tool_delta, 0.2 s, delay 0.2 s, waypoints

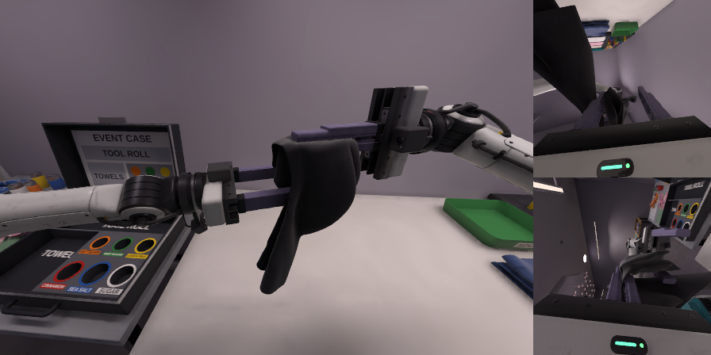R 48 80 237, -97 1 -22, 3 100 -9, 4. L 60 170 285, 98 0 22, -22 2 97, 74. Base. Head 12 30. Camera 1392, 0 50 87, 100 0 0

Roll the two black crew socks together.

R500501500501500498496 L500500500500500501500 B500500500
